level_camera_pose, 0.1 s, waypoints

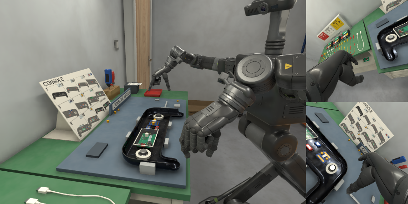R 37 259 1000, 0 100 0, -99 0 -12, 71, tips 15 -12 123, 15 105 124, 6 44 74, -10 40 69, -21 39 61. L 115 261 382, 0 100 0, 99 0 12, 24, tips 15 -19 124, 15 -74 125, 6 -43 74, -10 -40 66, -21 -39 59. Base. Camera 428, 0 32 95, 100 -1 0
R509565500500600500401500488071t500500500i500500500m500500500r500500500l500500500 L529565346500600500599500512024t500500500i500500500m500500500r500500500l500500500 B500500500

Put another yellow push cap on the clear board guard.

R488572490500600500401500488044t500515501i499477501r500500497l500500498 L529565345500600500599500513025t500501500i499500500r500500499l500499499 B500501500
